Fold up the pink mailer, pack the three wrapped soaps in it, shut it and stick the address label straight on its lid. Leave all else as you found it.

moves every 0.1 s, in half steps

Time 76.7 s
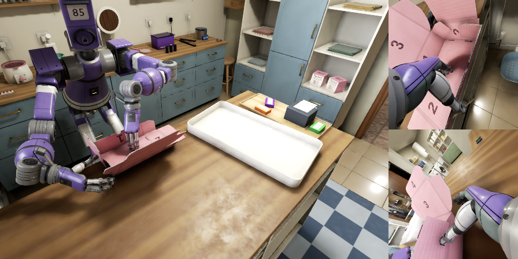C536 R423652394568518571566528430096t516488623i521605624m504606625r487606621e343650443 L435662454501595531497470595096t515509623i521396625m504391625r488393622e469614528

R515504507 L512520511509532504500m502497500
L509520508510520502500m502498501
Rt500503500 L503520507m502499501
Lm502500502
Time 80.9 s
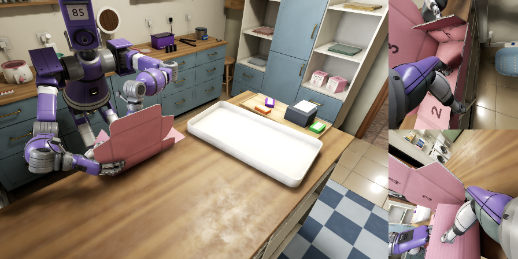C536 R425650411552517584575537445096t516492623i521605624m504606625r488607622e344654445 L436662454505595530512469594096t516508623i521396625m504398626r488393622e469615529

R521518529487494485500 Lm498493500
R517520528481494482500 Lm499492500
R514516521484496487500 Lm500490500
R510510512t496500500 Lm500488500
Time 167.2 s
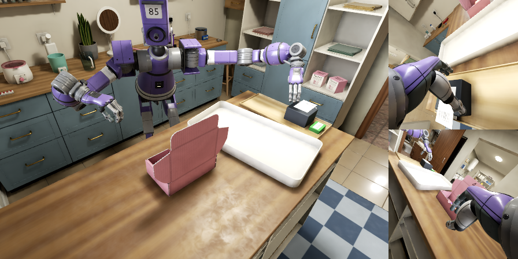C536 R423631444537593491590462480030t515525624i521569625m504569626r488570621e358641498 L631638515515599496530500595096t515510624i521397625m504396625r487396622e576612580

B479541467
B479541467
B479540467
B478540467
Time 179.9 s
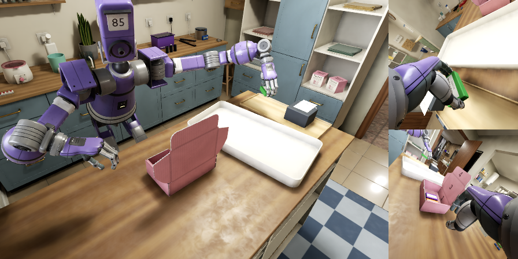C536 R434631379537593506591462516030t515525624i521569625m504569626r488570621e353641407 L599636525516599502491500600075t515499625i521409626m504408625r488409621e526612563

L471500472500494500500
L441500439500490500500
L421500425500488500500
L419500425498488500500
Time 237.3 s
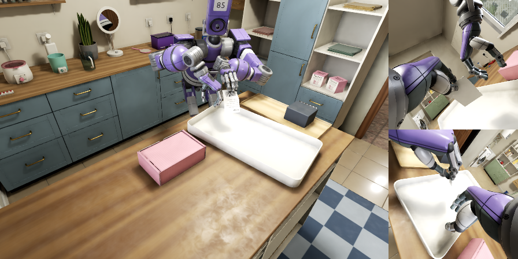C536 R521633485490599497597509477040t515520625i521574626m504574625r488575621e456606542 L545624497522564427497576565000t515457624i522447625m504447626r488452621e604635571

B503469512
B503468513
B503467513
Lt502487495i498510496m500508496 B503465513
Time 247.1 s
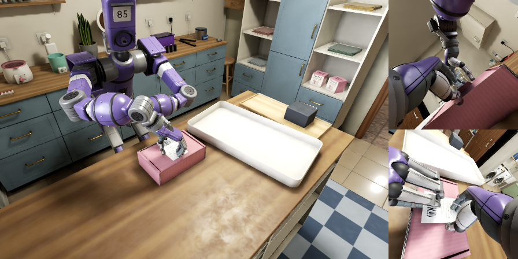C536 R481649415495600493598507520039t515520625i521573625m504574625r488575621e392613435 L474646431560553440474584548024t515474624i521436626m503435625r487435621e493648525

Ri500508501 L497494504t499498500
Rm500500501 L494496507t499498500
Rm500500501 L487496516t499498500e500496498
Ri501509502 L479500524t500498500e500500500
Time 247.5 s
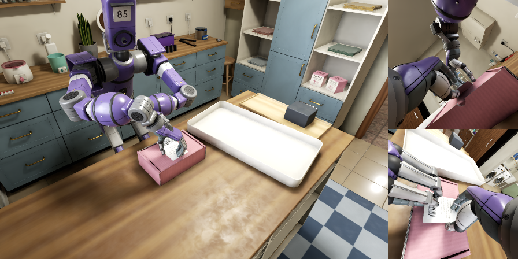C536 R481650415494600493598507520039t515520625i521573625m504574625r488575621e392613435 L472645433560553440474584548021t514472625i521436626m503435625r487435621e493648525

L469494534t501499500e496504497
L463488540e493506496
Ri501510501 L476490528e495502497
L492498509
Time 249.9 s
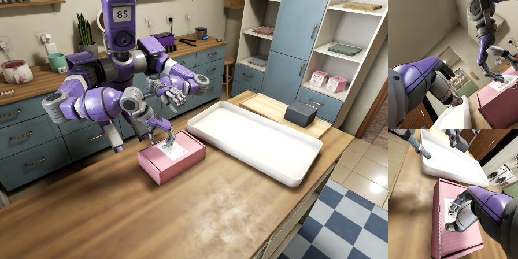C536 R469649428493599493598509520040t515519625i521574626m504574625r488575621e378613432 L484630465560553440474584548060t515491625i521416626m504416625r487415622e510642547

R497516504
R500512500
hold
Ri500501500
hold
R498506498
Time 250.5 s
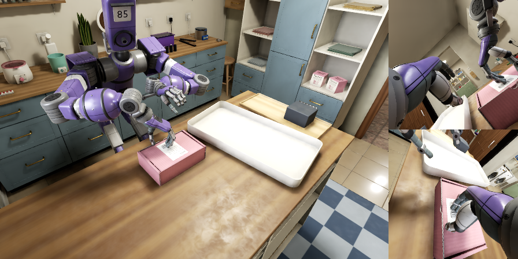C536 R469650429494600493598508520040t515519625i521573625m504574625r488575621e377613432 L484630465560553440474584548060t515491625i521416626m504416625r487415622e510642547

R498494498
R498476498t500497500i501504500m500502500r500502500
R493438494t500492500i500509500m500508500r500508500
R482414490t500488500i500512500m500512500r500512500
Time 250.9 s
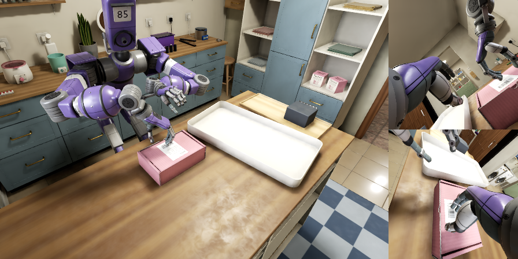C536 R468644428493600493598509520046t515517625i521578625m504577626r488578621e377611432 L484630464560553440474584548060t515491625i521416626m504416625r487415622e510642547

R454424474
R427446457e445476499
R413464448i500501500
R409470447
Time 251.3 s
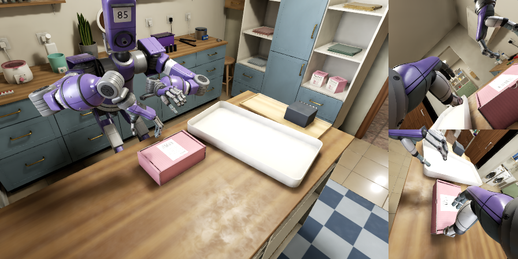C536 R454631420493600493598508520064t515507625i521587625m504586625r488587621e368606432 L484630464560553440474584548060t515491625i521416626m504416625r487415622e511642546

R408474449
R414478450
R447486469
hold
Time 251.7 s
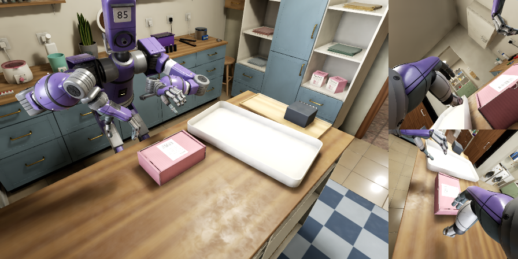C536 R437626411493600493598508520065t515507625i521587625m504586625r488587621e357606433 L484630464560553440474584548060t515491625i521416626m504416625r487415622e511642546

hold
hold
hold
hold
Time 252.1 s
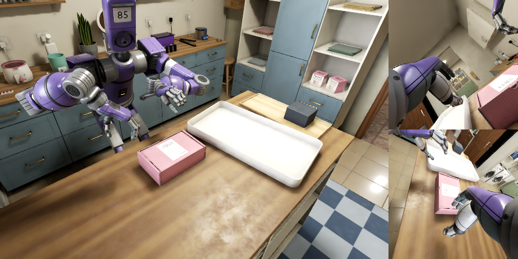C536 R437626411493599493598509520065t515507625i521587625m504586625r488587621e357606433 L484630465560553440474584548060t515491625i521416626m504416625r487415622e511642546

R500500500
hold
hold
hold
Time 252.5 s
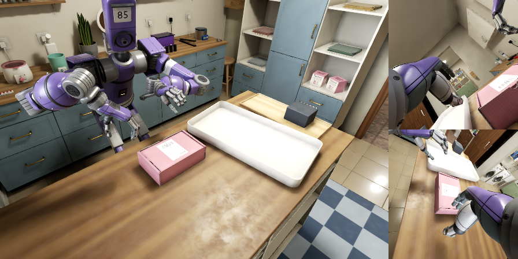C536 R437626411493599493598509520065t515507625i521587625m504586625r488587621e357606433 L484630464560553440474584548060t515491625i521416626m504416625r487415622e511642546

hold
hold
hold
hold
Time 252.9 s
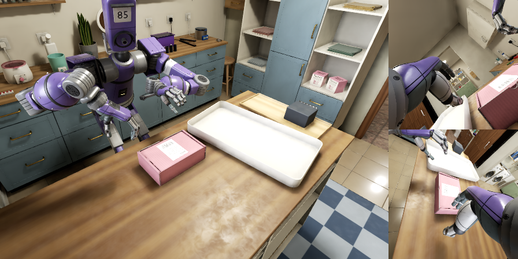C536 R437626411493599493598509520065t515507625i521587625m504586625r488587621e357606433 L484630464560553440474584548060t515491625i521416626m504416625r487415622e511642546

done
